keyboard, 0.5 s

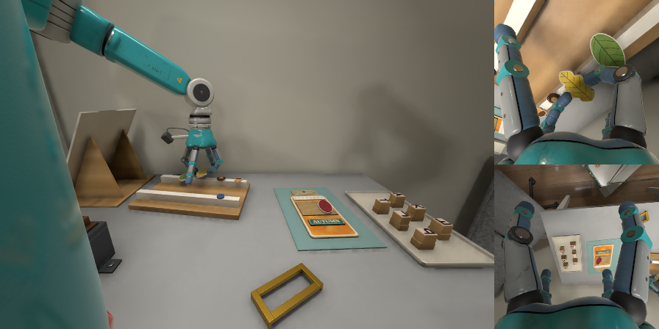R 279 -12 104, 0 100 0, -65 0 76, 126, tips 0 -73 123, 72 0 123, 0 72 123, -72 0 123. L -127 194 489, -1 100 -7, -99 0 16, 26, tips 0 21 111, 88 0 115, 0 -19 110, -87 0 116. Head 49 19. Camera 1045, 0 33 95, 100 0 0

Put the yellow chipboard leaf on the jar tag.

L> d12 r14 s5 e4 x15 thumb 0 -2 0 index -7 0 5 ring 8 0 5
